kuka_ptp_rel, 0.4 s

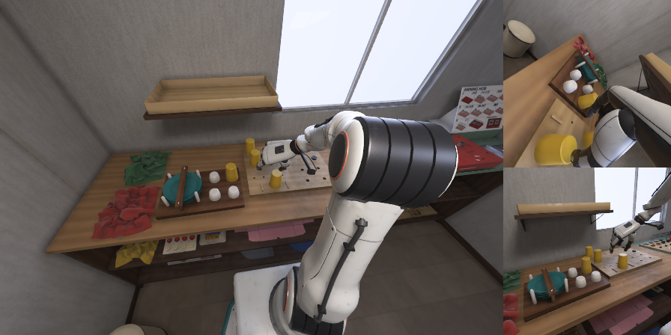R joints 21 9 116 -107 -66 55, 588 -31 1005, 40 -2 -92, 15 99 4, 54, tips 21 15 177, 22 119 178, 9 62 106, -14 57 94, -31 56 85. Torso joints 521. Base. Head -8 45. Camera 22 144 1590, 70 -10 -70, -14 -99 0

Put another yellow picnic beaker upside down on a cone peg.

PTP_REL {A1 3.69, A2 1.69, A3 -0.67, A4 0.99, A5 -1.61, A6 -2.84}
GRIP(54.3)
